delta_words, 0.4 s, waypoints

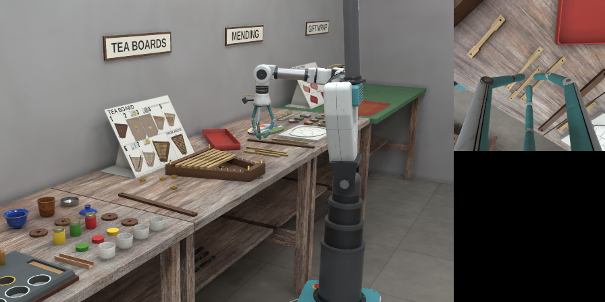R 163 603 2498, 0 100 0, 33 0 94, 23, tips 0 -18 200, 16 9 200, -15 9 200. Base. Camera 687, 0 26 97, 100 -1 0

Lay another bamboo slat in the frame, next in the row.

R right 29 down 39 away 46 cw 11 open 1i500500500m500500500 B500500500
